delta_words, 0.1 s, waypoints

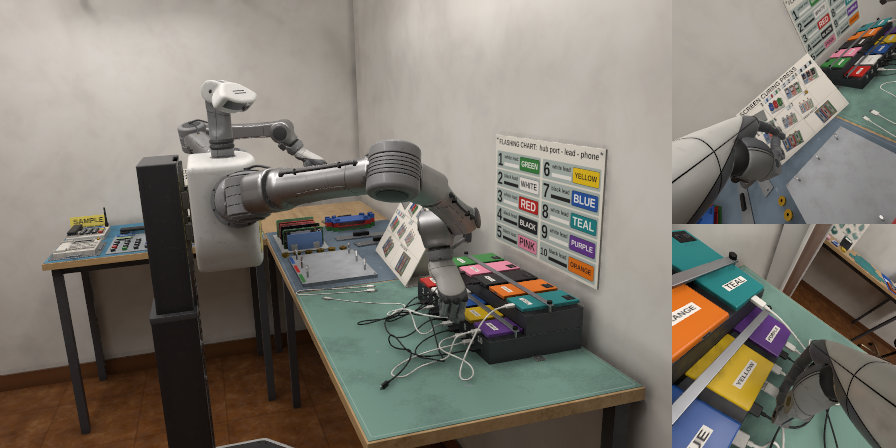R 253 566 1268, -4 96 29, 20 29 -94, 0, tips 18 42 122, 19 57 124, 7 49 68, -11 47 61. L -89 350 1951, 0 100 0, -100 0 -1, 0, tips 27 -86 102, 31 -119 131, 6 -43 70, -10 -41 63. Base. Camera 633, -1 24 97, 100 5 0

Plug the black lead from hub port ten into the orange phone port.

R right 7 down 1 away 2 tipaway 0 open 1t501508496i501493497m500499501r500499501 L right 1 tipaway 0t500501502i500500500m501500499r500500500 B500500501
